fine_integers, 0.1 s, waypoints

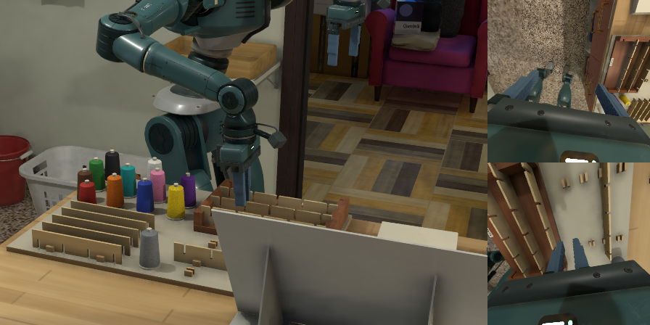R 413 -534 124, 7 2 -100, 21 -98 0, 17. L 409 -75 324, 0 0 -100, 0 -100 0, 110. Base. Camera 1154 -1820 772, -47 81 -36, 86 51 3
41328,-53406,12403,-31124,-3264,-1153,1739,40947,-7503,32369,31407,27,8,11000,0,0,0

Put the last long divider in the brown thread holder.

42575,-58851,12197,-31057,-3259,-1946,2823,40985,-7538,32350,31412,28,3,11000,20,18,-5
